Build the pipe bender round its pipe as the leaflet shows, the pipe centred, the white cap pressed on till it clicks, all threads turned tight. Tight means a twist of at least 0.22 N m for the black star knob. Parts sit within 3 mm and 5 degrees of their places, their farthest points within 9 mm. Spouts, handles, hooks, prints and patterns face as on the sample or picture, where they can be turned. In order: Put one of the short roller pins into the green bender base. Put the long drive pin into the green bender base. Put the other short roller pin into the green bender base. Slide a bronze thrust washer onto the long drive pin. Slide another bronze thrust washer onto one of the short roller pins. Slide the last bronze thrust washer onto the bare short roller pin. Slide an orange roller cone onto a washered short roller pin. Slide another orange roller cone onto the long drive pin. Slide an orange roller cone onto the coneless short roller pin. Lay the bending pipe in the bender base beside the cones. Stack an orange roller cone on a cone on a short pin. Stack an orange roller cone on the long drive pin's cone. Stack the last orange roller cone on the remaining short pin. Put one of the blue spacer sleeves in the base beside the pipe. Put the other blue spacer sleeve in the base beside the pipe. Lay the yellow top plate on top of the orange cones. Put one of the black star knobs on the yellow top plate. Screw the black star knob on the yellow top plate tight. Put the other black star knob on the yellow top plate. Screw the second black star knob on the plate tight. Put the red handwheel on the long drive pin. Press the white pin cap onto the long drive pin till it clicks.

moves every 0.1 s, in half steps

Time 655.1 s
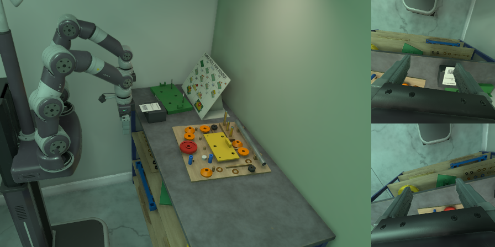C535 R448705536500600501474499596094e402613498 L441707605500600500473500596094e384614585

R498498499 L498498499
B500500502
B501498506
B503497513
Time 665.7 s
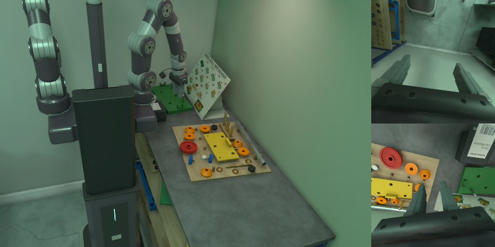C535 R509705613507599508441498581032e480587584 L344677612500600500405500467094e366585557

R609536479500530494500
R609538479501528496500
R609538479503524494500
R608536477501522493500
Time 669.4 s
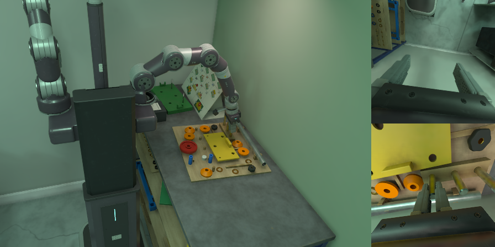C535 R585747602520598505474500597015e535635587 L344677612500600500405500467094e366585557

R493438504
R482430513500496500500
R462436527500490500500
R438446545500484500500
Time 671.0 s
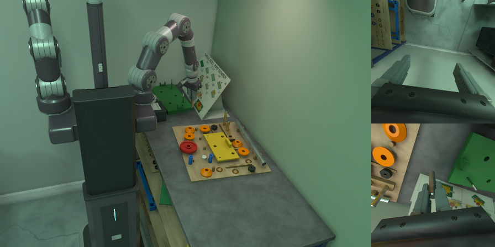C535 R527728651513598516420501561015e500612614 L344677612500600500405500467094e366585557

R415500588501466501500
R416500589500468500500
R418498590500470500500
R421498590501472501500
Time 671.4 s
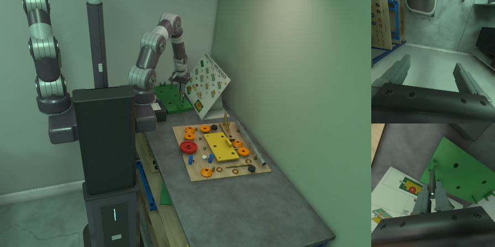C535 R512729667510598517410501544015e489615624 L344677612500600500405500467094e366585557

R424500590501474501500
R426500593501474501500
R426504596501476501500
R428510597501478501500
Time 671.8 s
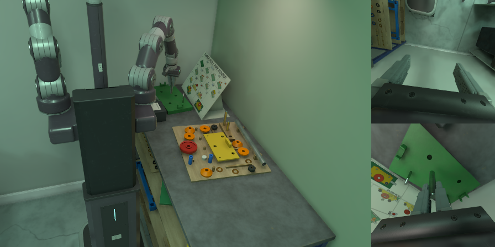C535 R494729689505598518403500524015e481622633 L344677612500600500405500467094e366585557

R433518595503480500500
R436528592503482500500
R446536576503486500500
R463542551503490500500
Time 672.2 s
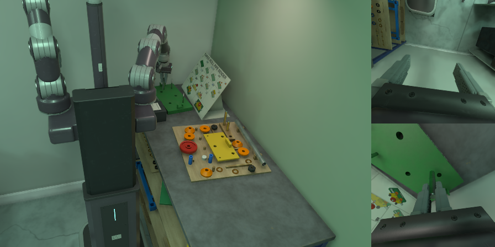C535 R482735707503598519401501512015e474637641 L344677612500600500405500467094e366585557

R480534528
R490516510
R496502501
R499498496500500500500
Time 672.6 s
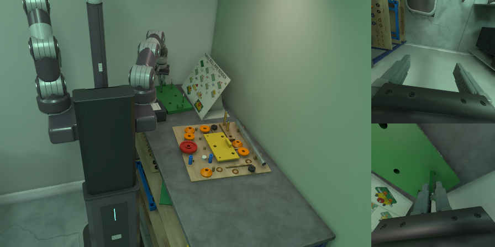C535 R479739711502598520401500510015e472643644 L344677612500600500405500467094e366585557

R500498497
hold
hold
hold
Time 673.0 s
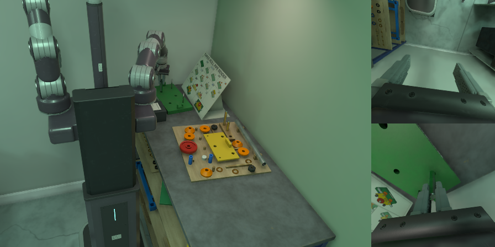C535 R479740711502598520401500510015e473643644 L344677612500600500405500467094e366585557

R499496496
R499494496
R499494496
R499494496
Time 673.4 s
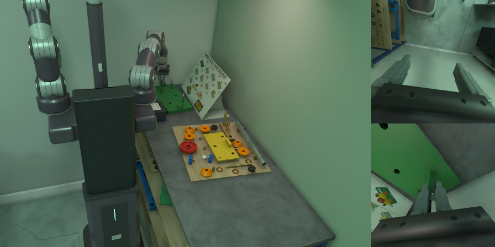C535 R479739711502598520401500510015e473643644 L344677612500600500405500467094e366585557

hold
hold
R500502506501500501500
R501508513503500500500
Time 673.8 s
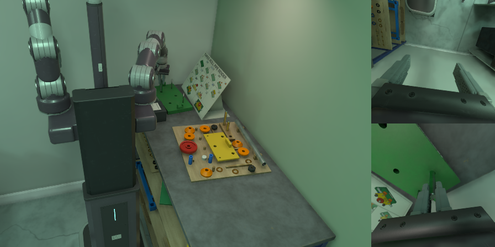C535 R479740712502598520401500510015e473644644 L344677612500600500405500467094e366585557

R501512513504500501500
R500512508
R500510503503500500500
R499512499
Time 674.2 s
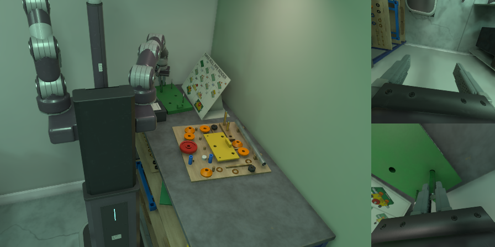C535 R479743714502598522401499510015e473648645 L344677612500600500405500467094e366585557

R499518496
R499524496
R500520497
R500512497
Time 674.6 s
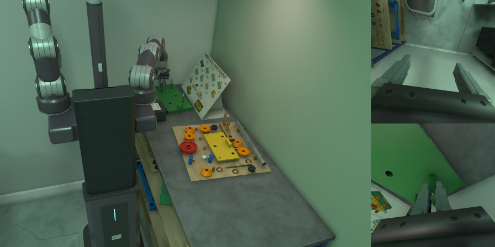C535 R479748714502598522401499510015e473651645 L344677612500600500405500467094e366585557

R500504497
hold
hold
R499498496500500500514
hold
